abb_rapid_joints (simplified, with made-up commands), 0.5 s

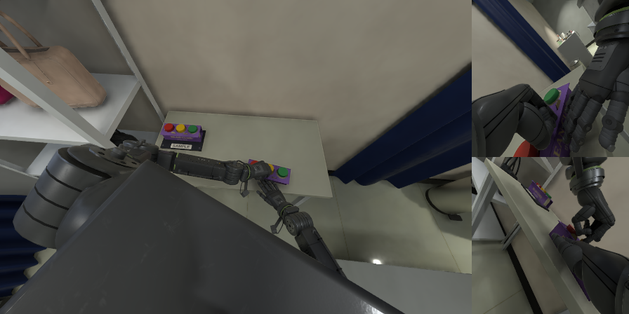R joints -1 23 -49 94 28 -26 -16, 344 8 761, 14 20 -97, 55 80 24, 25, tips 46 87 62, 22 121 81, 3 129 86, -15 122 82, -33 103 71. L joints 21 43 -72 105 -16 -26 60, 412 57 828, 27 -22 -94, -72 60 -35, 0, tips 18 -37 68, 14 -43 105, 5 -36 62, -9 -34 56, -19 -33 50. Torso joints 836. Base. Head 30 61. Camera 108 34 1489, 42 25 -87, 50 -86 0
T_ROB_R: MoveAbsJ [-0.7,23.5,-49.3,94.3,27.5,-25.6,-15.9], v10, fine, tool0;
T_ROB_R: g_MoveTo 24.9;
T_ROB_R: Set_thumb [46.4,87.4,62.2];
T_ROB_R: Set_index [22.4,121.0,80.8];
T_ROB_R: Set_middle [3.1,128.7,86.1];
T_ROB_R: Set_ring [-14.5,121.6,82.4];
T_ROB_R: Set_little [-33.2,102.9,71.4];
T_ROB_L: MoveAbsJ [20.9,42.5,-72.3,104.7,-16.3,-25.8,60.0], v10, fine, tool0;
T_ROB_L: g_MoveTo 0.0;
T_ROB_L: Set_thumb [18.0,-36.9,67.8];
T_ROB_L: Set_index [14.0,-42.7,105.3];
T_ROB_L: Set_middle [5.1,-36.1,62.0];
T_ROB_L: Set_ring [-8.7,-33.7,55.8];
T_ROB_L: Set_little [-19.1,-32.6,50.4];
Set_torso [836.5];
Set_base [0.0,0.0,0.0];
Set_head [30.3,60.7];

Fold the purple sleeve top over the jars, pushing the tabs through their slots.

T_ROB_R: MoveAbsJ [-9.9,31.4,-46.1,105.5,25.0,-25.1,-14.0], v150, fine, tool0;
T_ROB_R: g_MoveTo 25.4;
T_ROB_R: Set_thumb [46.3,86.7,62.3];
T_ROB_R: Set_index [22.5,120.7,81.2];
T_ROB_R: Set_middle [3.2,128.8,86.0];
T_ROB_R: Set_ring [-14.5,122.7,80.3];
T_ROB_R: Set_little [-33.1,102.4,71.9];
T_ROB_L: MoveAbsJ [22.8,55.3,-72.2,120.9,-9.4,-30.1,58.8], v150, fine, tool0;
T_ROB_L: Set_thumb [18.8,-37.7,67.8];
T_ROB_L: Set_index [14.3,-40.8,104.7];
T_ROB_L: Set_middle [5.1,-36.1,61.9];
T_ROB_L: Set_ring [-8.6,-33.3,56.0];
T_ROB_L: Set_little [-18.7,-32.7,50.8];
